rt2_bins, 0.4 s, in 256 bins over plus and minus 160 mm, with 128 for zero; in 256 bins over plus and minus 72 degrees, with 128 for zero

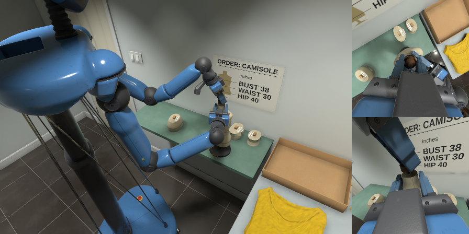R 591 -202 1122, 74 67 0, 67 -74 0, 45. L 593 -202 1171, 40 -14 -91, -33 -94 0, 32. Base. Camera -30 -875 1778, 36 70 -61, 84 -53 -10

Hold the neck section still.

0 128 128 128 128 128 128 175 128 128 121 128 128 128 201 128 128 128
